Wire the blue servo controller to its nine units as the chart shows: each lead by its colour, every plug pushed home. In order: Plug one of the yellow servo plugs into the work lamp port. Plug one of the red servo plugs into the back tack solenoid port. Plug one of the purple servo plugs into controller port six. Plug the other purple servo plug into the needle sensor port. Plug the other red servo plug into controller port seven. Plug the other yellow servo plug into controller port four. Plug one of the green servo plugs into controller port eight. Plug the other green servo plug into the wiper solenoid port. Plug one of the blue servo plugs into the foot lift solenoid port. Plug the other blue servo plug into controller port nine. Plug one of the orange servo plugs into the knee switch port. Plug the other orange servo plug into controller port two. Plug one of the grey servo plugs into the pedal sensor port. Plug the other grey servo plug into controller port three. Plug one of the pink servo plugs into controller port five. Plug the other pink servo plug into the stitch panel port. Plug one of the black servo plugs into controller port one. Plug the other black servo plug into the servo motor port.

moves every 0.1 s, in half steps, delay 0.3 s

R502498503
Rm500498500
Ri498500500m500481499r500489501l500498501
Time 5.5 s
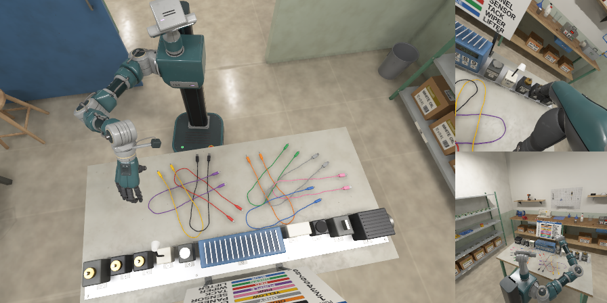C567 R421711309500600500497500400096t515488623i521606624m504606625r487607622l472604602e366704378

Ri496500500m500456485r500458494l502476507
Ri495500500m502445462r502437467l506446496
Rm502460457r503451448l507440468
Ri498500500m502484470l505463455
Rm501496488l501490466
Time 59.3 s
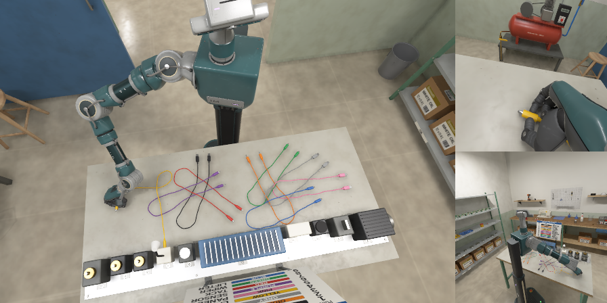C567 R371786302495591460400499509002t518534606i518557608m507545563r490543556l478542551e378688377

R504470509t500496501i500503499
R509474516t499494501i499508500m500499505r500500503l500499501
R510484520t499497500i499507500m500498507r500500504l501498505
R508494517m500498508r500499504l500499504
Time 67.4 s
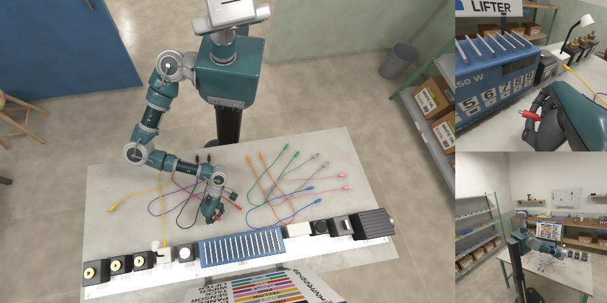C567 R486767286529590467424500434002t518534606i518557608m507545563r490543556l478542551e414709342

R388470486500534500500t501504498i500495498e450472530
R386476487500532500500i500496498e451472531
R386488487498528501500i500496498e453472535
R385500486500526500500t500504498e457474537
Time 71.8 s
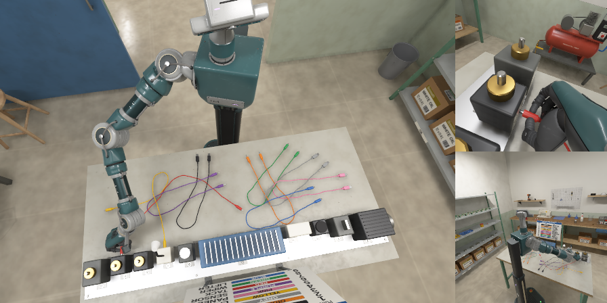C567 R388776254506592462401500483002t518534606i518557608m507545563r490543556l478542551e394696350

Rt503521488i504481487
R503496498500502500500
R505496494t503520487i505480486
R507494490
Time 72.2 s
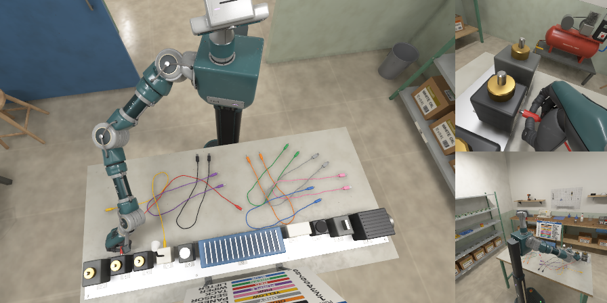C567 R388776254506592462401500483000t518535606i519557608m507545563r490543556l478542551e394696350

R509494486
R511494484
R512492483
R513492480
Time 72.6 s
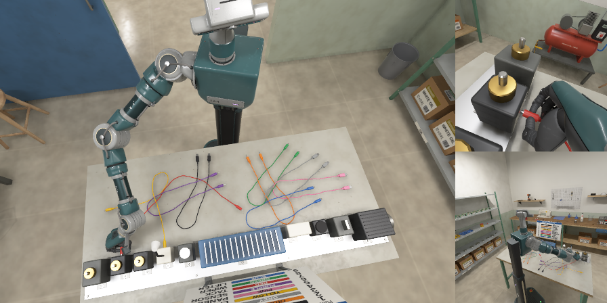C567 R388776253506592462401500485000t518536606i518557608m507545563r490543556l478542551e395696350

R515492479
R515492479
R514492485
R514492485497498500500
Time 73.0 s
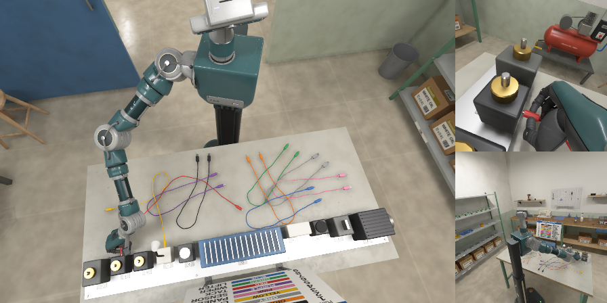C567 R389776252505592462401500485000t517536606i518557608m507545563r490543556l478542551e396697348

hold
hold
R510492490
R506494495
R504496499
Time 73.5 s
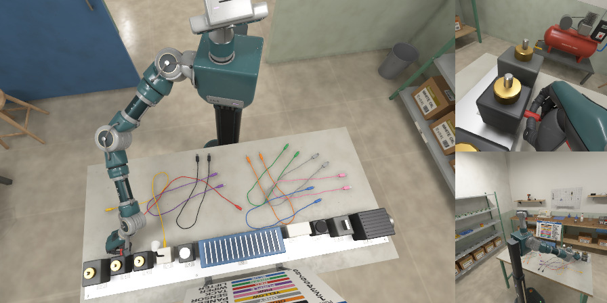C567 R389776252505592462401499485000t516536606i518557608m507545563r490543556l478542551e397697348

R502496503t503515491i504484490
Rt501506497i501494497
Rt499500500i500501500
R504498499t500499500
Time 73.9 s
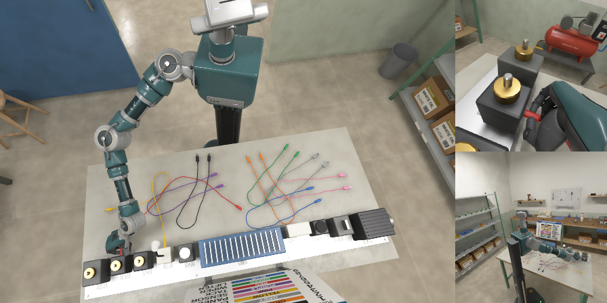C567 R389776252506592461401500485000t517536606i518557608m507545563r490543556l478542551e396697348

Rt500498500i500501500
Rt500497501i500501499
Rt500495501i500503499
R502498503t500497500
Rt500500499i499503500m500500501
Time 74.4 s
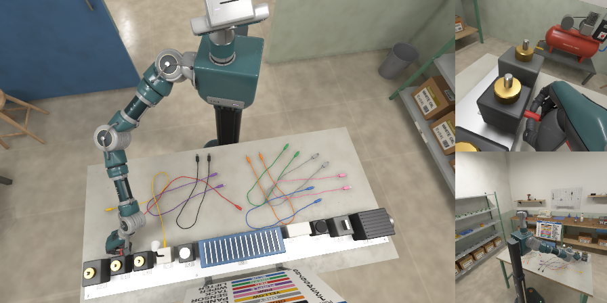C567 R389776251506592461401500484003t517534606i518559609m507545563r490543556l478542551e396697349

Rm500499505r500500503l500499501
R501496504t501500500i500501500m500498507r500498506l501498505
R500480513m500499507r500496505l500498504
R501462524502498499500m500500506r500498505
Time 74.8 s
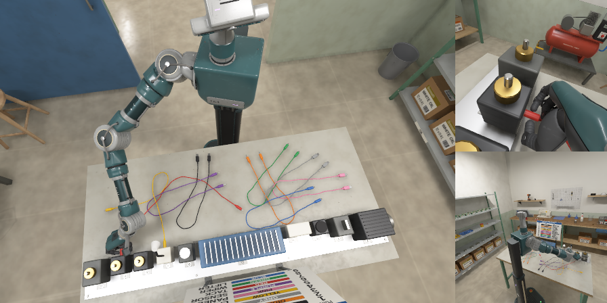C567 R389776252506592461401500484008t516531606i518563608m507545563r490543556l478542551e396697349

R505454541505492494500r500501503l501499503
R513458555512484486500t500499500i500501500m500500503r500501503l501499503e451460544
R529470553522472479500r500500502
R543482545531462472500t500498500i500502500l500500502
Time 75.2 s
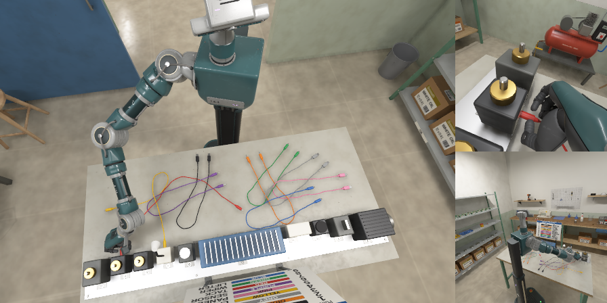C567 R388772254506592462401500484008t517531606i518564608m507543571r490540562l478539555e392695352

R555492537536454471500r500499501
R558492534538450474500t500498500
R562494536536446478500
R567492540532442483500i500501500
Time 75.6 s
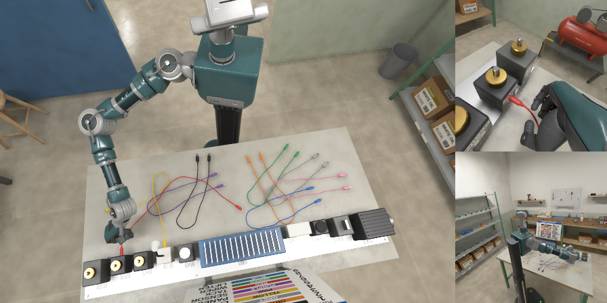C567 R394766265524594478407517468010t517530606i518565608m507543574r490541565l479538558e384687359

R573494545523438491500
R579496549515438496500e499492496
R581498552506438498500
R583498551499440498500
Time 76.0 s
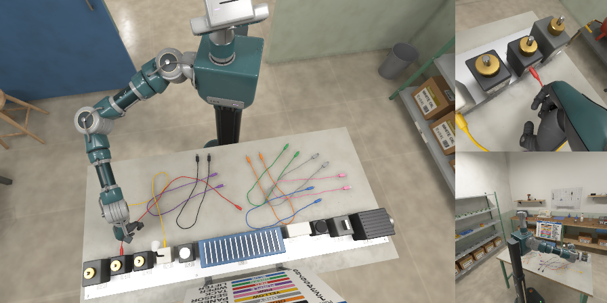C567 R407765274540590514428541444012t517528606i518566608m507543574r490540566l479539559e383684358

R584500552492442499500
R586500556486444498500
R591500559480446493500
R595498561474452489500
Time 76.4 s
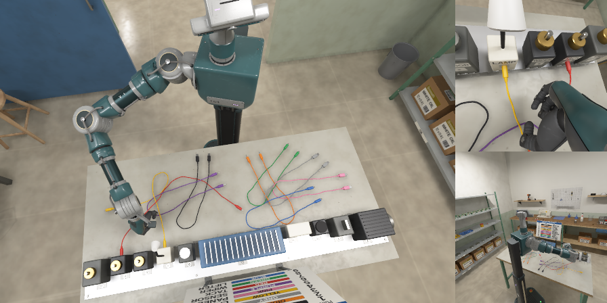C567 R423764285531588535459546421012t517528606i518567608m507543574r490540566l479539559e382684359

R599500563470458483500
R600500565467462475500e489512543
R604504567466466471500e492518543
R607508570467470469500
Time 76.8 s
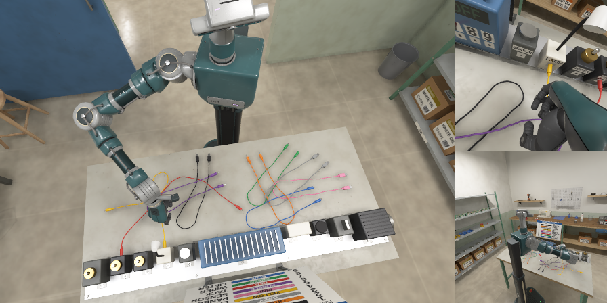C567 R441765296520592532495534406012t517528606i518567608m507543574r490540566l479539559e380685364

R608518572477476475500
R604526567484482482500
R596532558
R580536550496498495500
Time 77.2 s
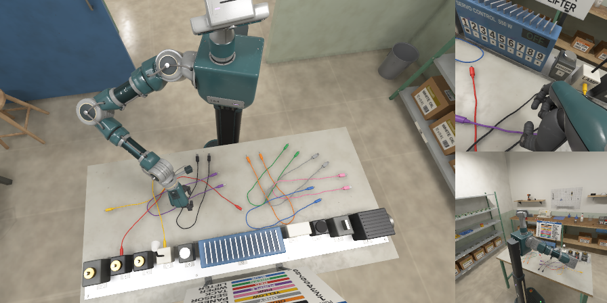C567 R462765309532593516524509403012t517528606i518567608m507543574r490540566l479539559e379690373

R559540539
R540542527500500500500
R524538515
R510530507
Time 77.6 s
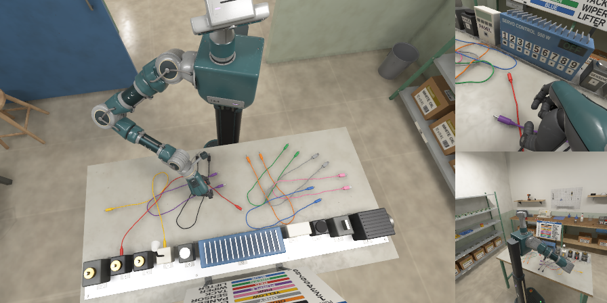C567 R482771322538592513532500405012t517528606i518567608m507543574r490540566l479539559e386704377

R501518502
hold
hold
hold
